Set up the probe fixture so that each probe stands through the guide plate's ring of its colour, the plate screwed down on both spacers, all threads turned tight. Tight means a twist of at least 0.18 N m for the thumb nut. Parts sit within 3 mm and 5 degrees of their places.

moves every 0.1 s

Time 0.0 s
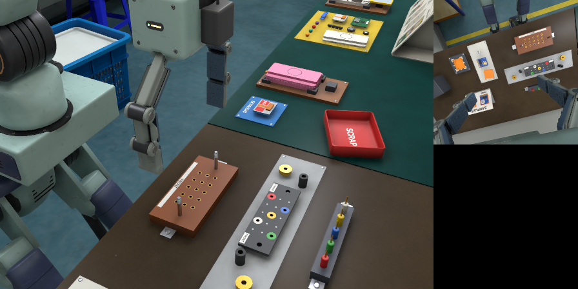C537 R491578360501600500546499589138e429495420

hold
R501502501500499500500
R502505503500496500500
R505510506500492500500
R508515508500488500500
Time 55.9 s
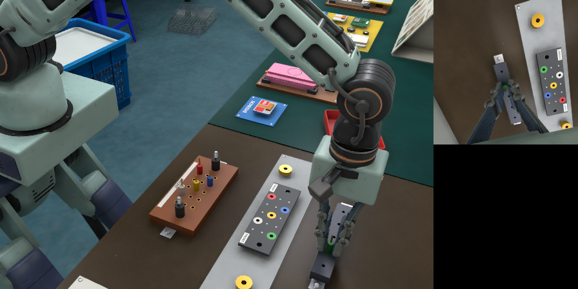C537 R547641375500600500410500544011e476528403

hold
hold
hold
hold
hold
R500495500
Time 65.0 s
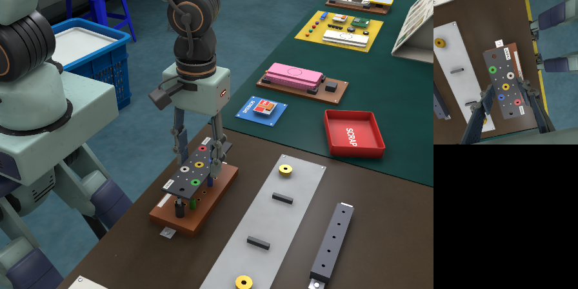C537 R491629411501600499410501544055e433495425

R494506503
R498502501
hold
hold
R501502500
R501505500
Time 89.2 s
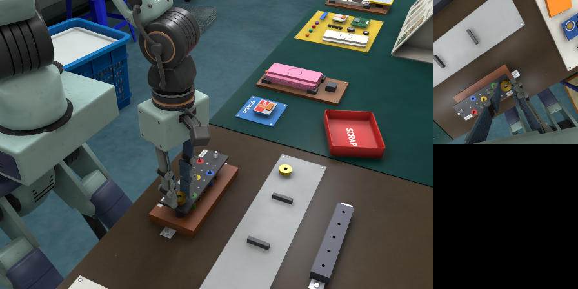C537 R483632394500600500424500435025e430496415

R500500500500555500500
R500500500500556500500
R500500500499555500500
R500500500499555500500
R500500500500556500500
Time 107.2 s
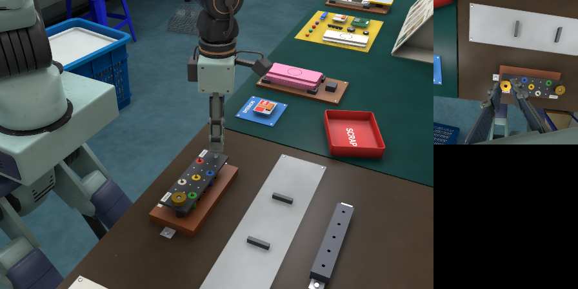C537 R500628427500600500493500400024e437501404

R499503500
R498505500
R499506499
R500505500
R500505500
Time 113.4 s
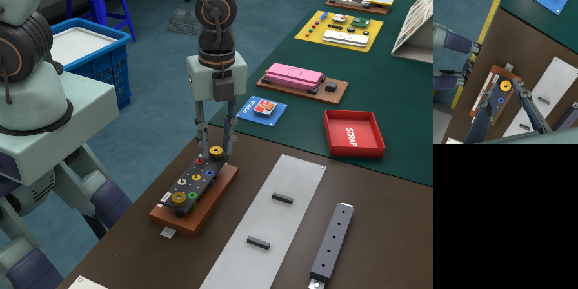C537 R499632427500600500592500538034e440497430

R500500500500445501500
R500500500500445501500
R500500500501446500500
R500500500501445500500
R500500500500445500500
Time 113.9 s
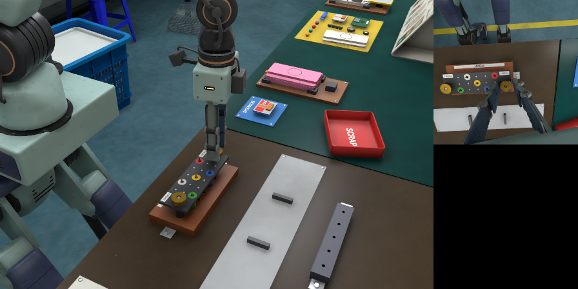C537 R499632427500600500515500599034e440497427

R500500500500445500500
R500500500500445501500
R500500500500446501500
R500500500500445500500
R499499500500446500500
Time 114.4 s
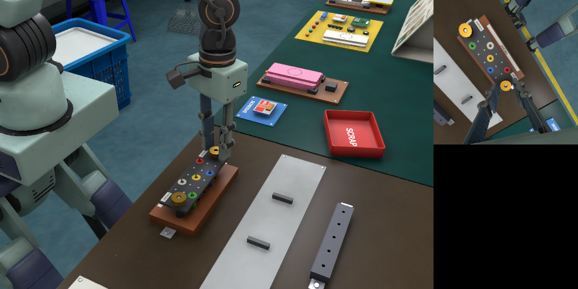C537 R499632427500600500423500564034e440498423

R499500500500445500500
R500500500500445500500
R500500500500445501500
R500500500500446501500
R500500499501445500500
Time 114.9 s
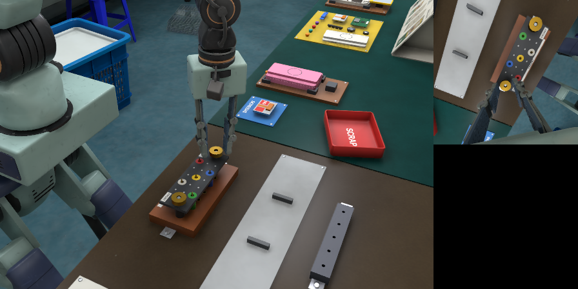C537 R499632427500600500406500467034e440498419

R500500499501445500500
R500500500500445500500
R501500501500448500500
R500500500500456500500
R500500499500467500500
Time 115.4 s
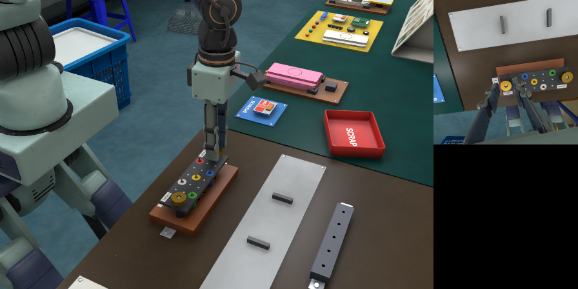C537 R499632427500600500474500403034e440499413

R500500500500480500500e500500498
R500500500500493500466
R500500501500510500500
R499500500500526500500
R500500500500540500500
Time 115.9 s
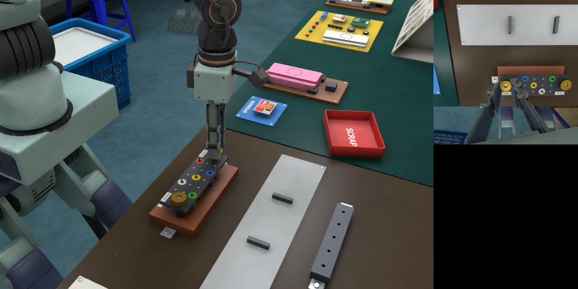C537 R499632427500600500474500403025e440499413

R500500500500550500500
R500500500500554500500
R500500500500555500500
R500500500500556500500
R500500500499556500500
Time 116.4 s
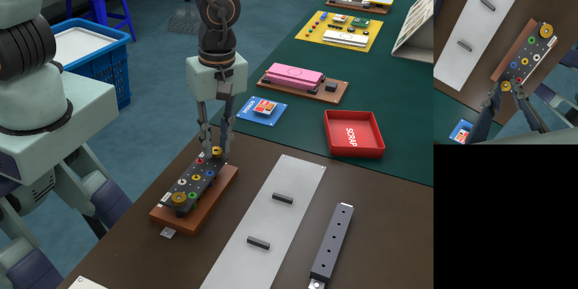C537 R499632427500600500405500470024e440498419

R500500500499555500500
R500500500500555500500
R500500500500556499500
R500500500499555500500
R500500500499554500500
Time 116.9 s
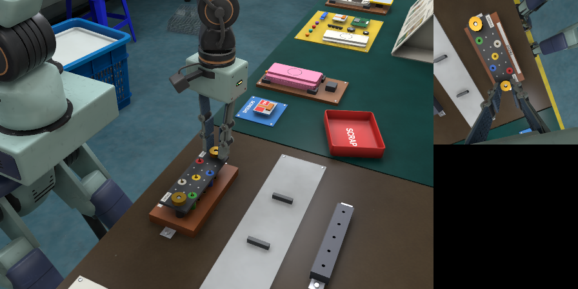C537 R499632427500600500425500566024e440497424

R500500500499555499500
R500500500499555499500
R500500500499556500500
R500500500499556500500
R500500500499555500500
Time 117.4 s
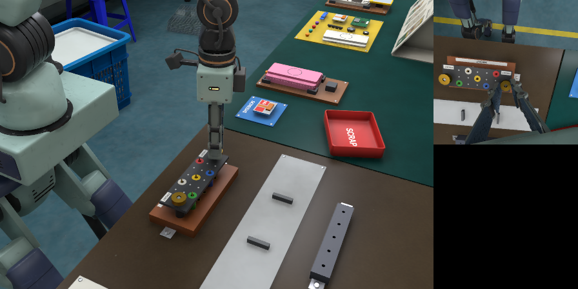C537 R499632427500600500519500598024e440497428

R500500500499555500500
R500500500499555500500
R500500500499555500500
R500500500499555500500
R500500500499556500500
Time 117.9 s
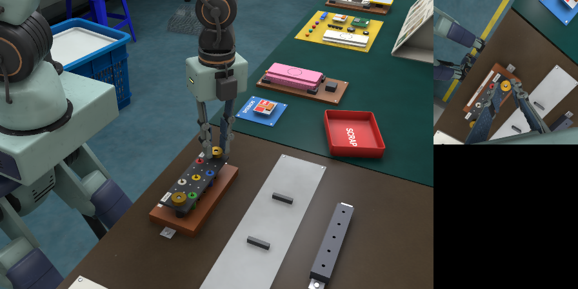C537 R499632427500600500594500533024e441497431

R500500500500555500500
R500500500500556500500
R500500500500555499500
R500500499499555499500
R500500499499556500500
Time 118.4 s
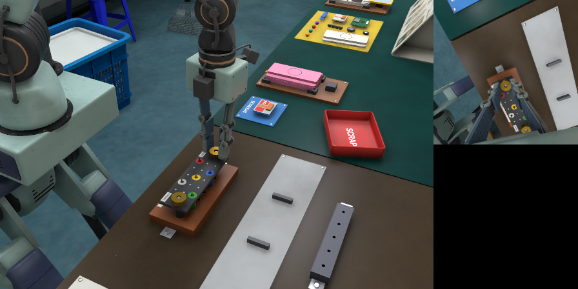C537 R499632427500600501576501436024e441497435

R500500499499556500500
R500500500499554499500
R500500500499544500500
R500500500499533500500
R500500499499519500500
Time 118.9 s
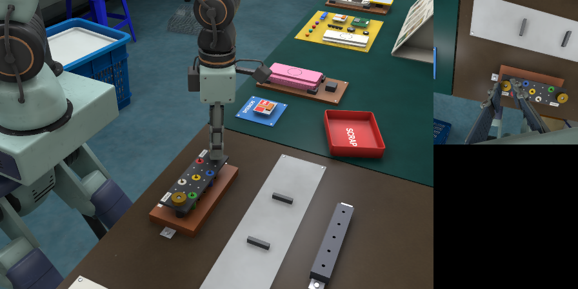C537 R499632427500600501499501400024e441497438

hold
hold
R500500500499498500510
R500499500499495500500
R500499500499485500500
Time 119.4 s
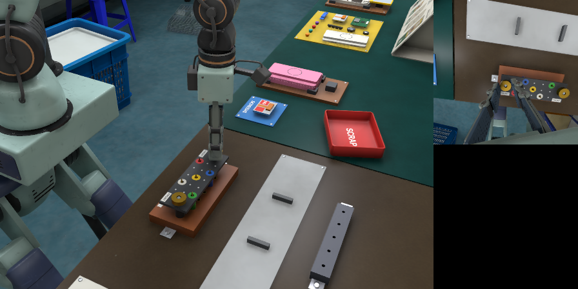C537 R499632427500600500496500400034e441497438

R500499500500474500500
R500500500500460500500
R500500500500450501500
R500500500500446501500
R500500500500445500500
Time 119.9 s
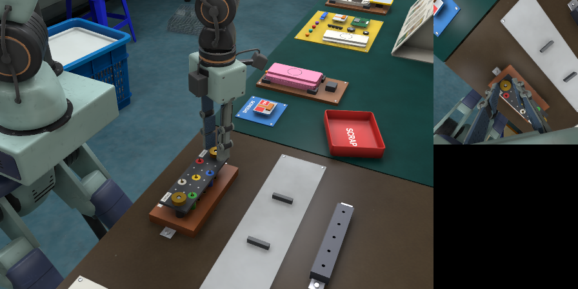C537 R499632427500600500566500425034e441497435

R500500500501445500500
R500500500501445500500
R501500500500445500500
R500500500500445500500
R500500500500446501500
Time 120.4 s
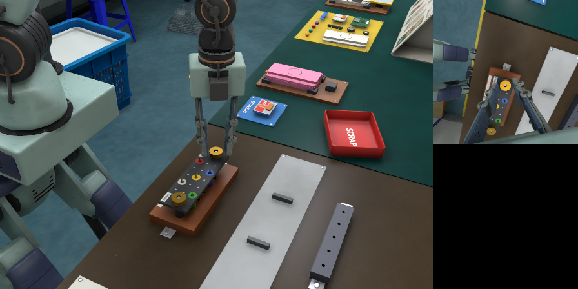C537 R499632427500600500598500519034e440497432

R500500500500446501500
R500500501500445500500
R500500500500446500500
R500500500500445501500
R500500500500444501500
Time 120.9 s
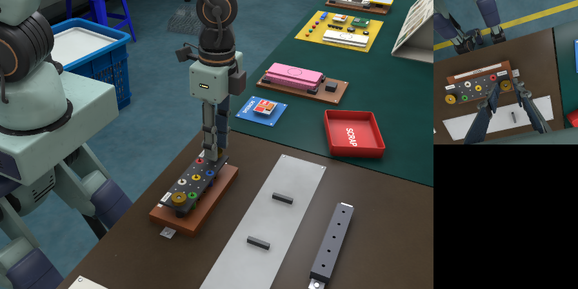C537 R499632427500600500535500594034e440497428

R499500500501445500500
R499500500501445500500
R500500500500446500500
R500500500500445501500
R500500500500445501500
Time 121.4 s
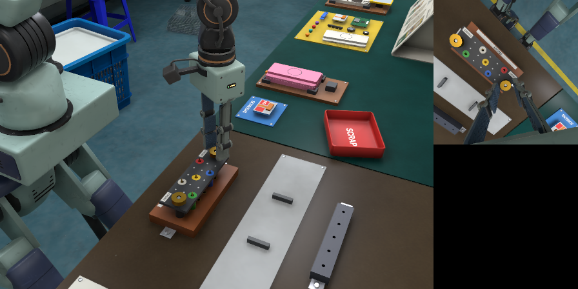C537 R499632427500600500438500578034e440497425

R500500500500445500500
R500500500500446500500
R500500499500446500500
R500500499500445500500
R499500500500445500500
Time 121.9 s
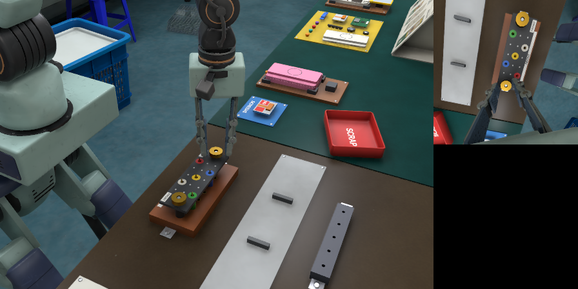C537 R499632427500600500401500486034e440498421

R499500500500446501500
R500500500500445501500
R501500500501445500500
R501500500501447500500
R500501500500455500500
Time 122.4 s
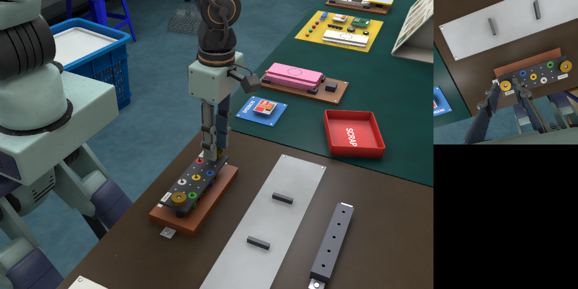C537 R499632427500600500459500409034e440499415

R500501500500466500500
R500501500500480500500
R500501500500493500466
R500501501500510500500
R500500500500526500500
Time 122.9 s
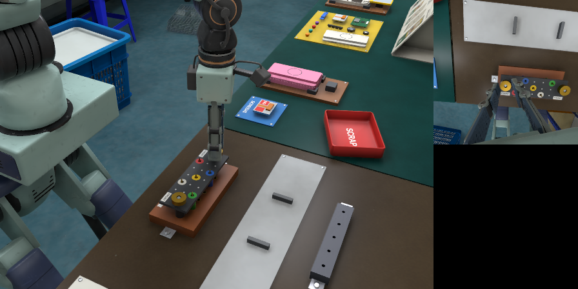C537 R499632427500600500486500401026e440499413

R500500500500540500500
R500500500500550500500
R500500500500555500500
R500500500500556500500
R500500500499556500500
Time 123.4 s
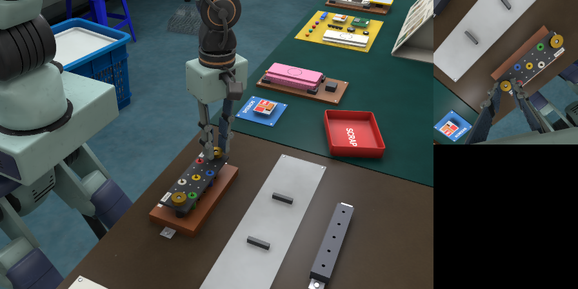C537 R499632427500600500413500450025e440498418

R500500500499555500500
R500500500499555500500
R500500500500555499500
R500500500500556499500
R500500500499555500500
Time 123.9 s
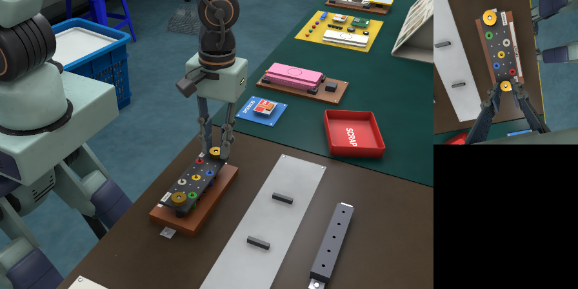C537 R499632427500600501413500549024e440498423

R500500500499556500500
R500500500499556499500
R500500500499555499500
R500500500499555500500
R500500500499555500500
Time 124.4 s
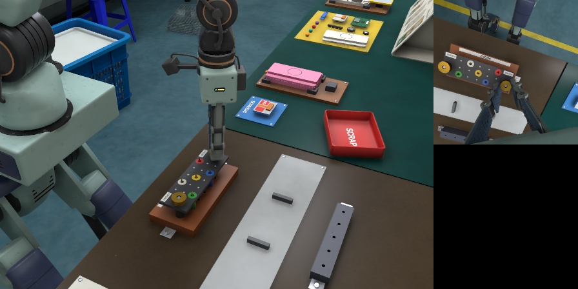C537 R499632427500600500499500600024e441497427

R500500500499555500500
R500500500499555500500
R500500500499556500500
R500500500499555500500
R500500500500555500500
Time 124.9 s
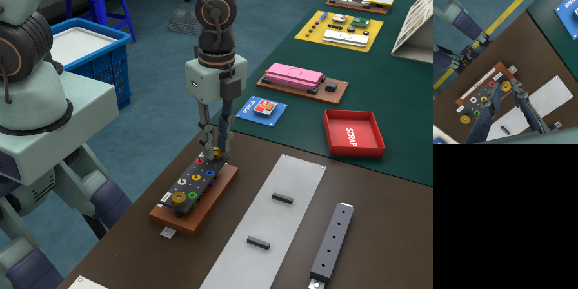C537 R499632427500600500585500552024e441497431

R500500500500556500500
R500500500500556500500
R500500500499555500500
R500500500499556500500
R500500499500555499500
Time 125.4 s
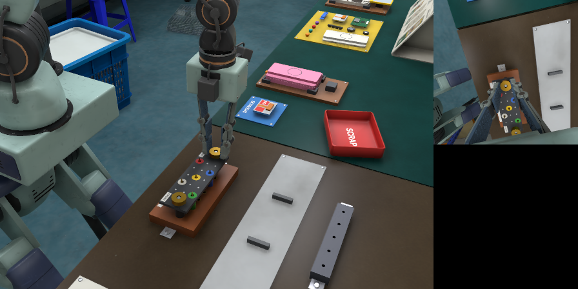C537 R499633427499600500588501452024e442497435

R500500499500555499500
R500500499499555499500
R500500500499554500500
R500500500499544500500
R500500499499534500500
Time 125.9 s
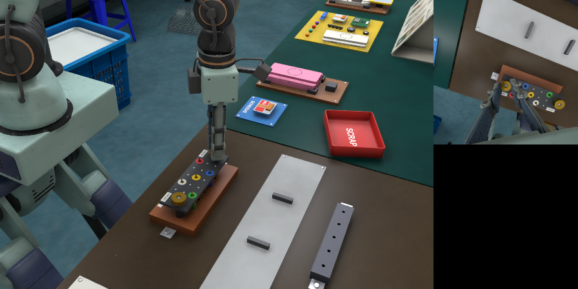C537 R499633427500600500510500400024e442498438

R500499499500518500500
R500499499500506500500
hold
hold
R500499499500500500510
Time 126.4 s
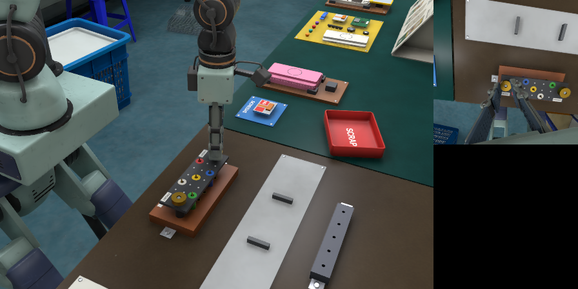C537 R499633427500600500493500400024e442498439

hold
R500500500
hold
R500500500500493500500
R500499500500482500500
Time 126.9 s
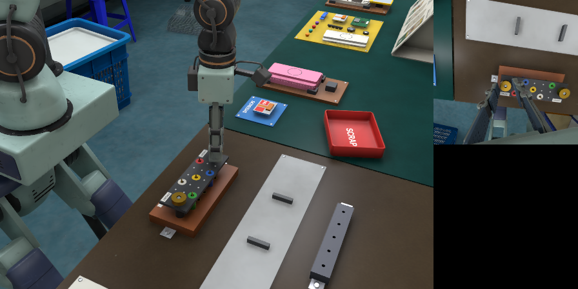C537 R499632427500600500497500400034e442498439

R500499500500469500500
R500499501500458500500
R500500500500451500500
R500500500500449500500
R500500500500447501500
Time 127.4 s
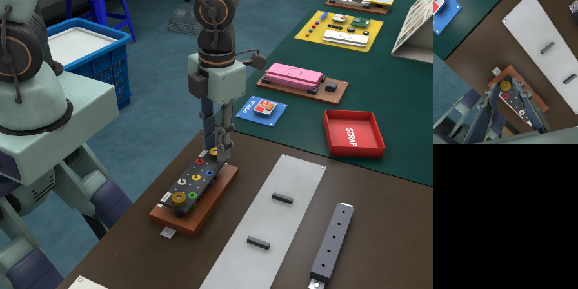C537 R499632427500600500568500427034e441497436

R500499500500448501500
R500500500500449500500
R500500500501449500500
R500500500501448501500
R500500500500449501500
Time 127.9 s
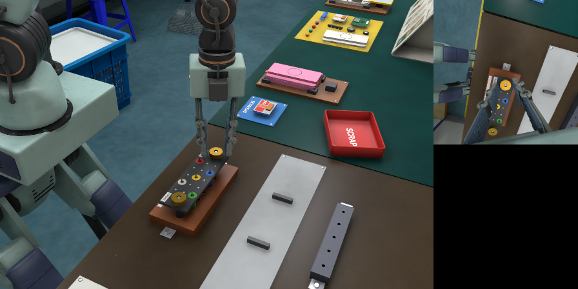C537 R499632427500600500599500516034e441497432

R500500500500449500500
R500500500500449500500
R500500500500448500500
R500500501500448501500
R500499500501448501500
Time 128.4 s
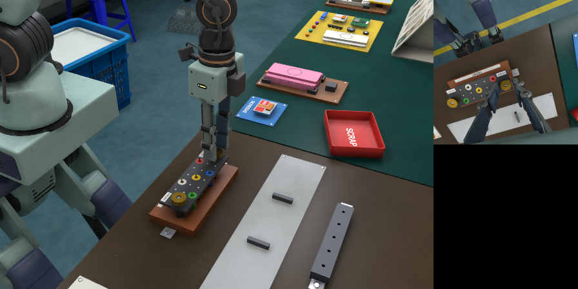C537 R499632427500600500543500590034e441497429

R500500500501448500500
R500500500500448500500
R499500500500449500500
R500501500500454500500
R500501500500463500500
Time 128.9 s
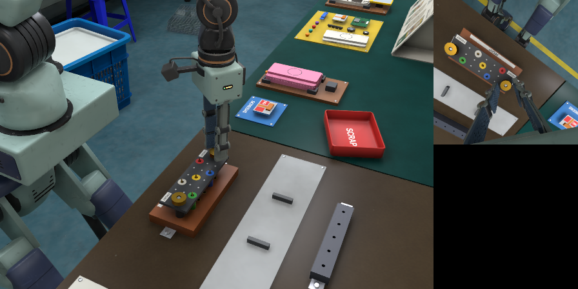C537 R499632427500600500452500588034e440497426

R500501500500476501500
R500500500500490501500
R500500500
hold
R500500500500500500466
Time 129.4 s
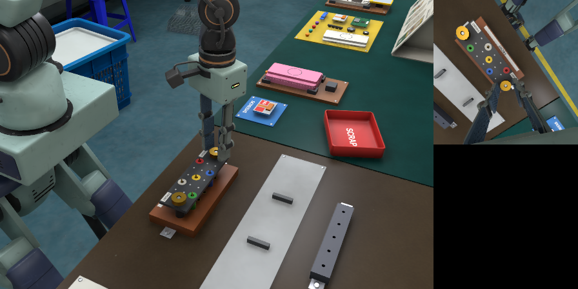C537 R499632427500600500434500575034e441497425

R500500500
hold
hold
hold
hold
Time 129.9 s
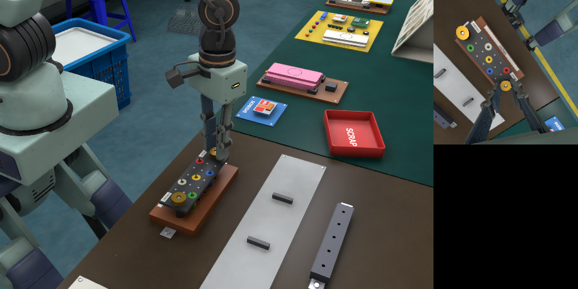C537 R499632427500600500434500575024e441497425

R500500500500507500500
R500500500500518499500
R500500500500531499500
R500500500500543500500
R500500500500549500500
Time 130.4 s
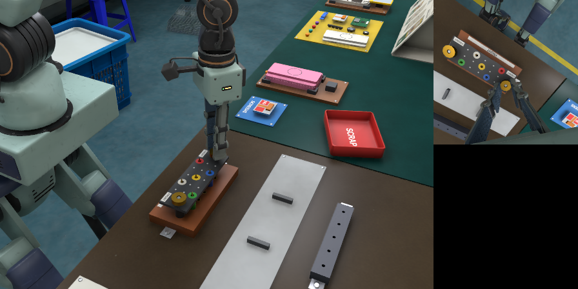C537 R499632427500600500472500596024e440497426

R500500500500551500500
R500500500499552500500
R500500500499552500500
R500500500499552500500
R500500500499551500500
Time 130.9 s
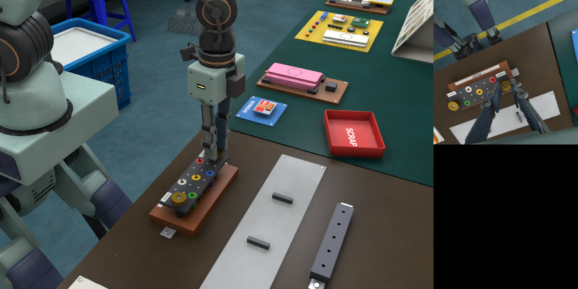C537 R499632427500600500564500577024e441497430

R500500500499551500500
R500500500500552500500
R500500500500552500500
R500500500499552500500
R500500500499551499500
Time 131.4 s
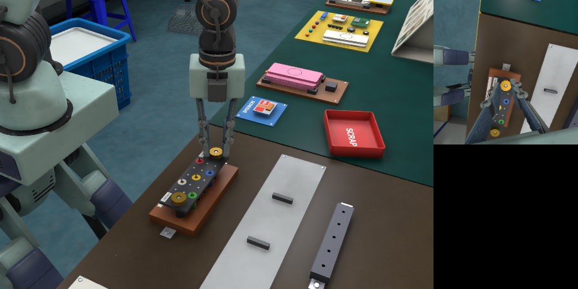C537 R499632427500600500600500492024e441497433

R500500499499552499500
R500500499500547499500
R500500499499538499500
R500500500499527500500
R501500500500514500500
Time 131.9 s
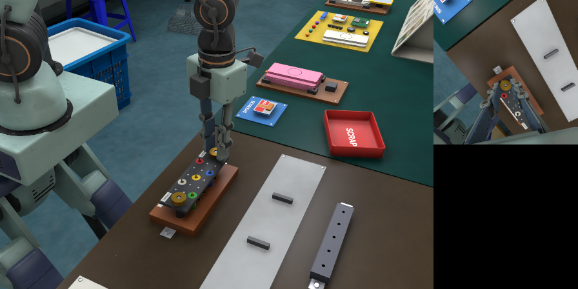C537 R499632427500600500569500427026e441497436

hold
hold
R500500500500502500515
hold
R500500500
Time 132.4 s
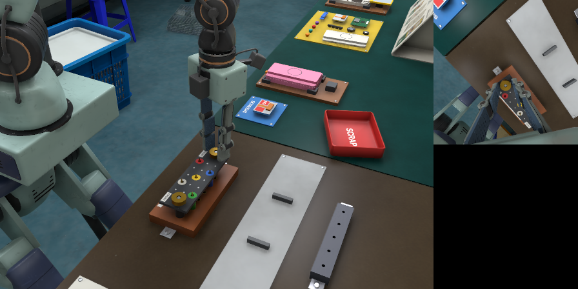C537 R499632427500600500565500424038e441497436

hold
hold
hold
R500493500500500500540
R500483500
R500470500
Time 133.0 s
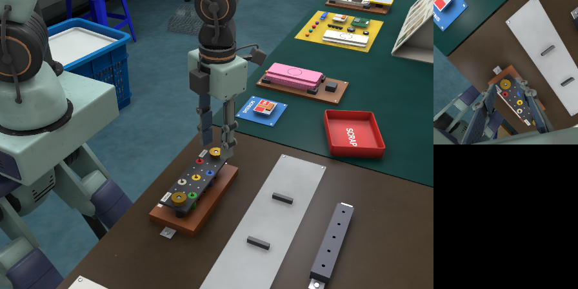C537 R499629427500600500565500424054e439496435

R500463500
R500467500
R500478500
R500490500
R500497500
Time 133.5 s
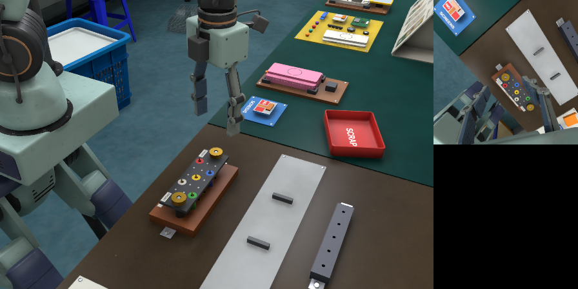C537 R499615427500600500565500424080e428494434

hold
hold
hold
hold
hold
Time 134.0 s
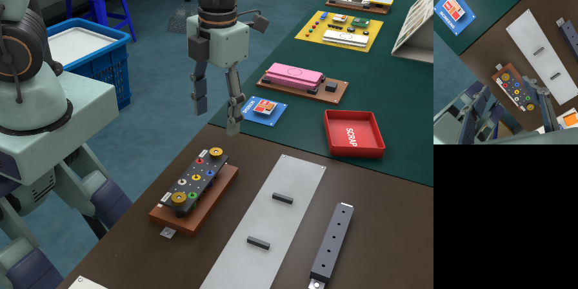C537 R499615427500600500565500424080e429494434

hold
hold
hold
hold
hold
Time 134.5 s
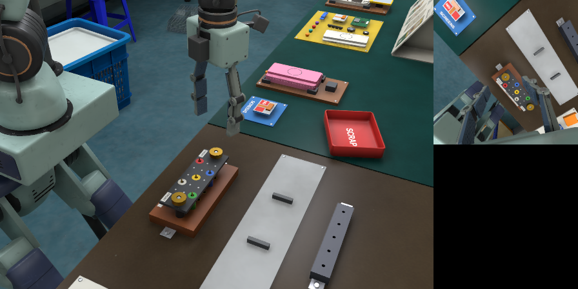C537 R499615427500600500565500424080e429494434

done
